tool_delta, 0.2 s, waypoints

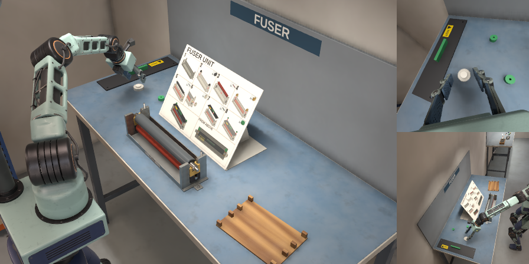R -286 943 1622, 22 82 53, 93 0 -38, 60. Base. Camera 1013, -1 61 79, 100 2 0

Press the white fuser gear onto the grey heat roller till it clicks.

R494500518501500499500 B500500500
